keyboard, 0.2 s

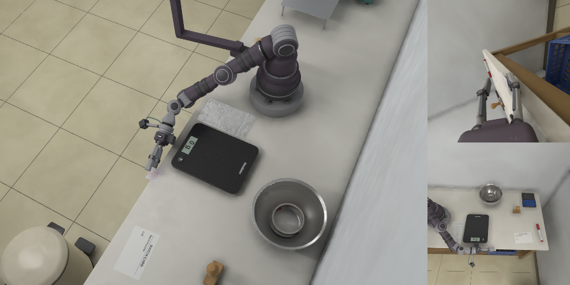R -224 1051 520, -35 30 -89, 11 95 28, 33. Camera 1066, -3 87 49, 100 4 0

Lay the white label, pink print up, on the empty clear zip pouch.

> x33
